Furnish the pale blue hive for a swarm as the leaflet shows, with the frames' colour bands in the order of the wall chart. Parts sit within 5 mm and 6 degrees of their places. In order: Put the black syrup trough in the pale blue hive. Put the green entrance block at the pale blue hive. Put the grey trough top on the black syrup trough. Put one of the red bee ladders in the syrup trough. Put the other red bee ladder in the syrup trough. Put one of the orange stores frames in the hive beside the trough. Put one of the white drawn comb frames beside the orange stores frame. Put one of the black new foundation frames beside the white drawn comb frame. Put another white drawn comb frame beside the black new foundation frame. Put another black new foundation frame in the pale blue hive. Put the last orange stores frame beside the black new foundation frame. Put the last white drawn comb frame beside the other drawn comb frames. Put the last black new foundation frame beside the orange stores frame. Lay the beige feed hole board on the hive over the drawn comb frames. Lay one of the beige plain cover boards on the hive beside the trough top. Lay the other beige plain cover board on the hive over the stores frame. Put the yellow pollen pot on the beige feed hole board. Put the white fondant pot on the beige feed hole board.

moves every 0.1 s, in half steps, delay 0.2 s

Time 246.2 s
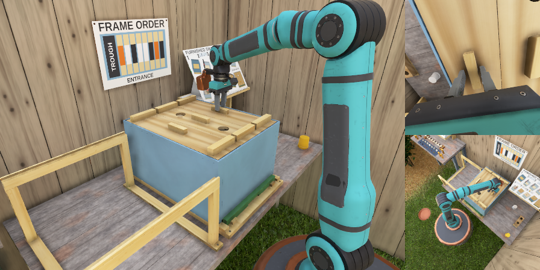C526 R519600527499600500434500425033

R607480543
R630508552
R640528558
R641542556500500500500
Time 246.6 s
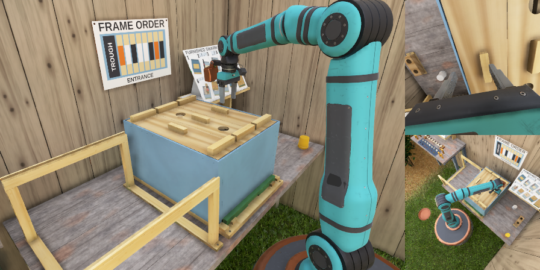C526 R532595532499600500434499425073

R639552555
R638560552
R636564548
R636568548
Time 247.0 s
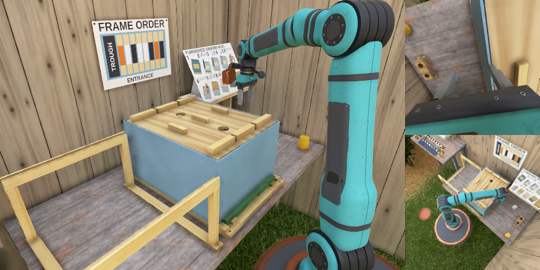C526 R554602541498600499434499425073

R634572547
R633574546
R634574545
R632574544
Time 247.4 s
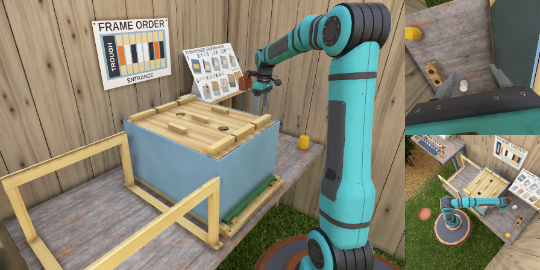C526 R574613549498600499434499425073

R634574545
R631576545
R633576546
R631576545501500498500
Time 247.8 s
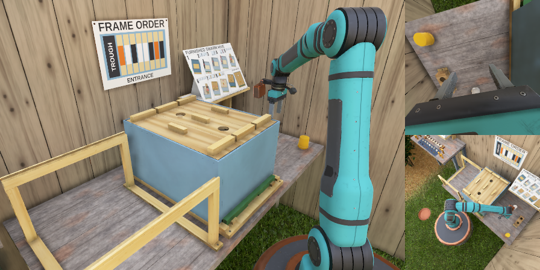C526 R594625557498600500434499425073

R631574545
R632576544
R632578544
R630582543501500498500
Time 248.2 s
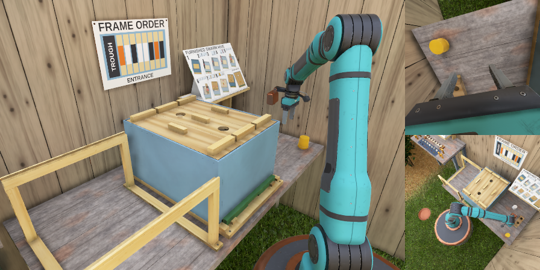C526 R614637564499600500434499425073

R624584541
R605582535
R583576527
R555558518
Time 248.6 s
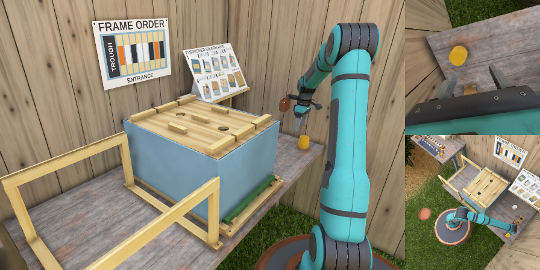C526 R634650571499600500434499425073

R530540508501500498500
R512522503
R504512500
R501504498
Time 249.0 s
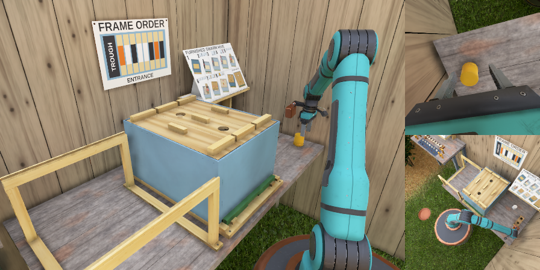C526 R640659573500600500434500425073

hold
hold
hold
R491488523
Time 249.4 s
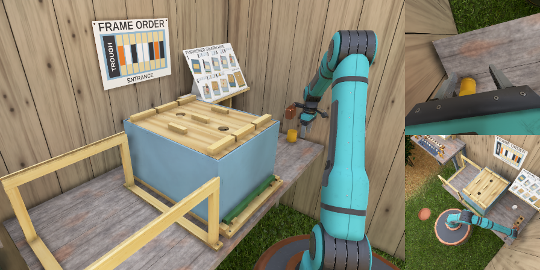C526 R641660573500600500434500425073

R483480546
R472484569
R465494572
R469504558
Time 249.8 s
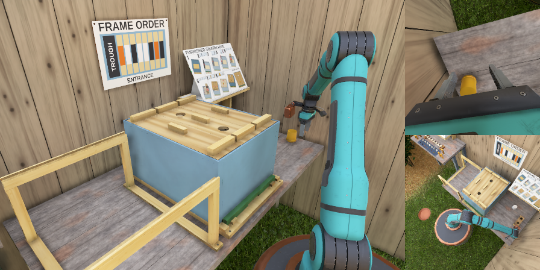C526 R639658578500600500434500425073

R477508540
R488506521
R495504509
hold
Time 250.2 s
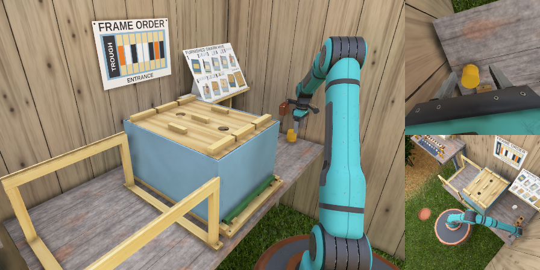C526 R634659586500600500434500425073

hold
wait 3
R493490517
R485484533
R479486544
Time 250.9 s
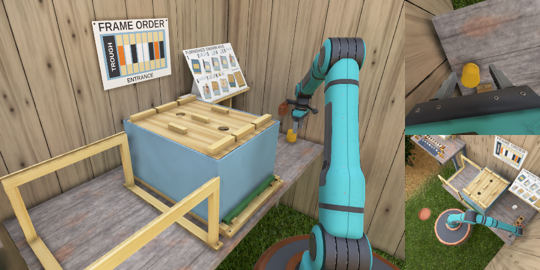C526 R634660587500600500434500425073

R479496541
R482502531
R487504518
R494504510
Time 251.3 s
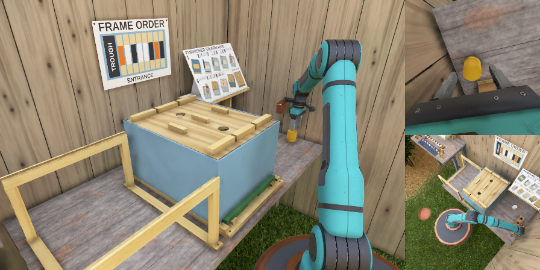C526 R631658593500600500434500425073

hold
hold
hold
R499498497
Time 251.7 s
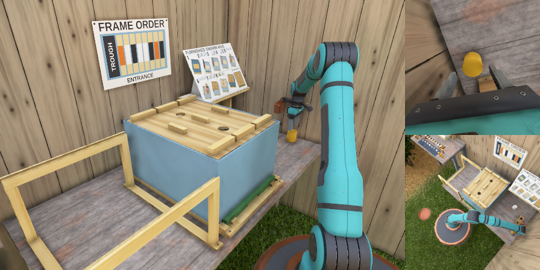C526 R630659595500600500434500425073

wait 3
R501514498
R500532496
R500548496
R499552497
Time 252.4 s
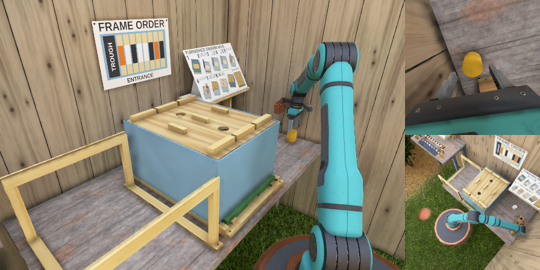C526 R630661595500600500434500425073

R501544498
R501536498
R501522498
hold
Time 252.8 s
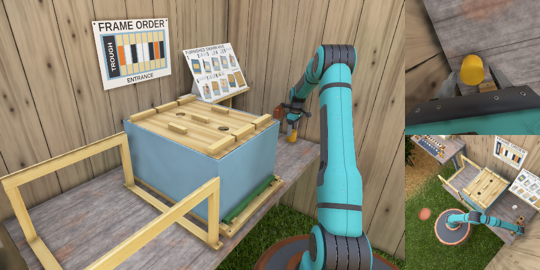C526 R630669595500600500434500425073

hold
R499498497501500498475
hold
hold
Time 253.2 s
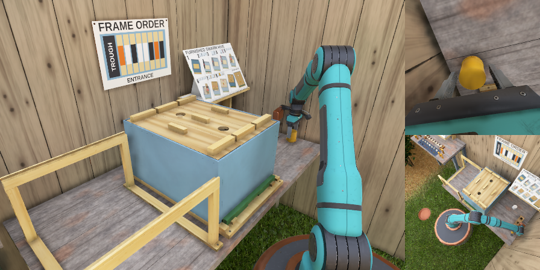C526 R630671595500600500434500425064

R501496498500500500500
hold
hold
hold
R498470496
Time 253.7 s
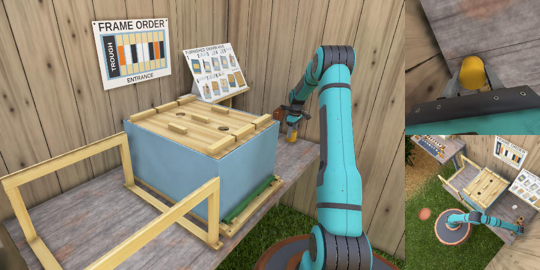C526 R630671595500600500434500425054

R493442492
R476408474
R457390454
R437384436
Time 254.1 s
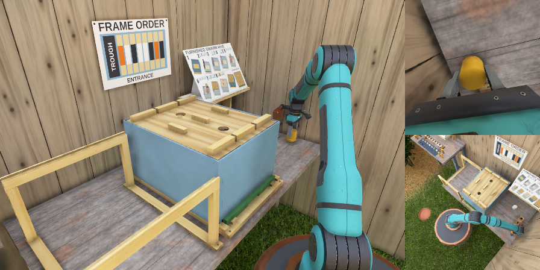C526 R629667594500600500434500425054

R426388425
R420394419
R418400414
R415402412
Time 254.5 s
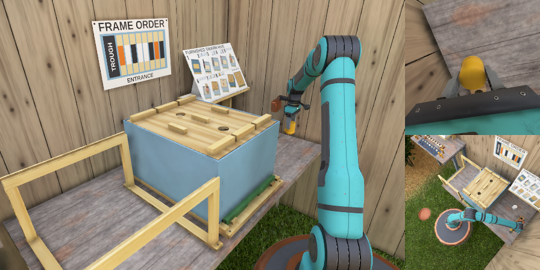C526 R620650585501600500434501425054

R416404410
R413404411
R413406411
R411406410
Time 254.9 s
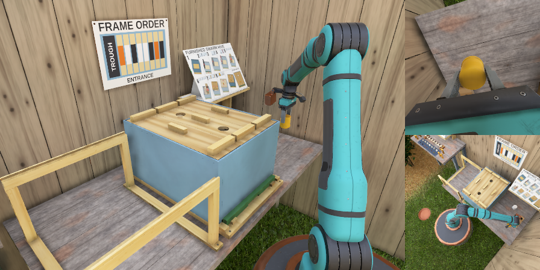C526 R607636572501600500434501425054

R412408408
R412408408
R412408408
R411408410
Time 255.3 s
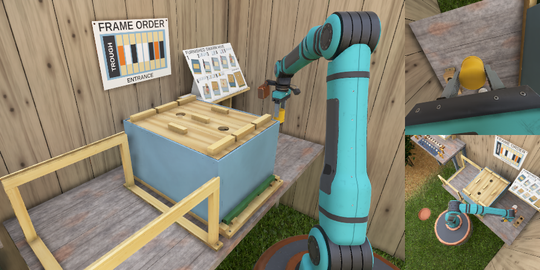C526 R594622558501600500434501425054

R411408407
R411410407
R411412407
R409416406
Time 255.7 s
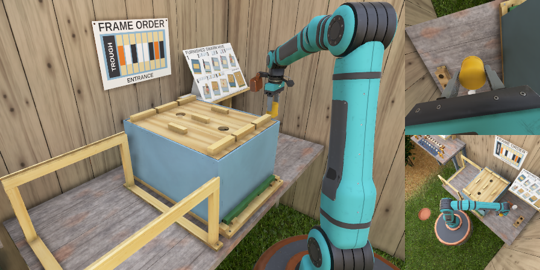C526 R580608545501600500434501425054

R408420403
R403428400
R400436396
R398450393
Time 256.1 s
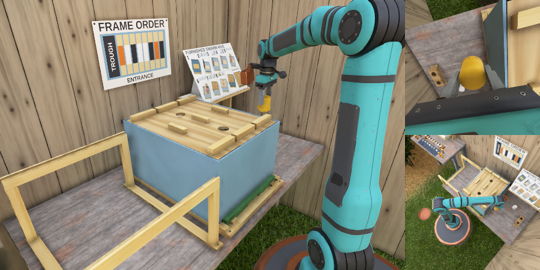C526 R566596530501600500434501425054

R396462392
R396472389
R395478391
R394486388
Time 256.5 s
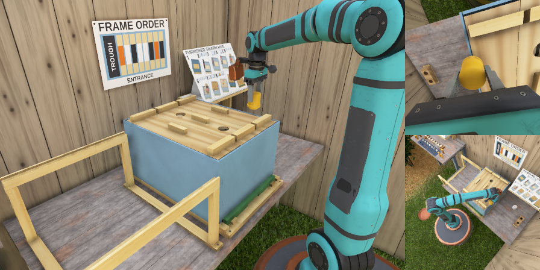C526 R551589514501600500434501425054

R394492388
R392500387
R396508392
R411520407
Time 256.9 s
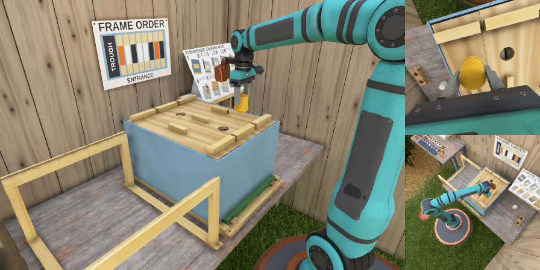C526 R534587498501600500434501425054

R431530428
R457534454
R477530475
R490520490
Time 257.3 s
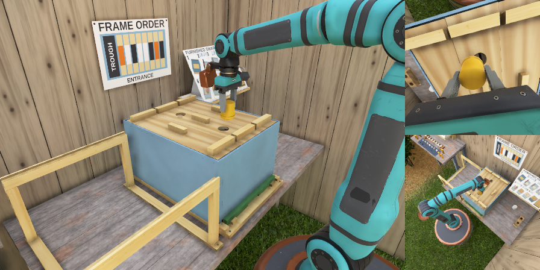C526 R521590484501600500434501425054

R499510495
hold
R501500498
hold
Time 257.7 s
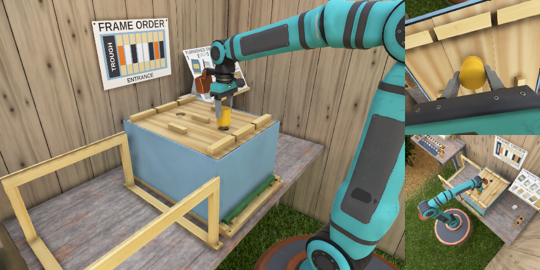C526 R519593482500600500434500425054

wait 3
R501498498
hold
hold
R501510498
R501520498
R501530498502500501500
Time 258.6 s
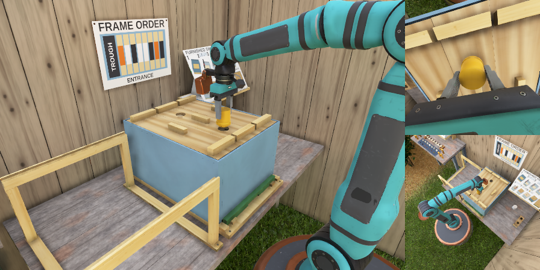C526 R519594482500600500434500425054

R503532499
R503522499
R501512498501500503514
R501504498
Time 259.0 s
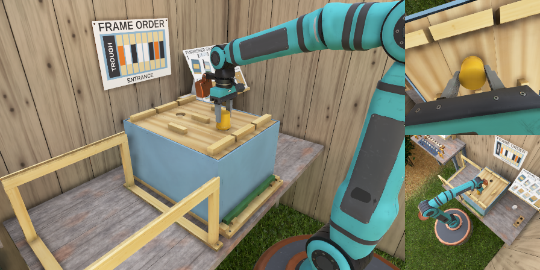C526 R519599482500600500434500425054

hold
R501500498500500500500
hold
hold
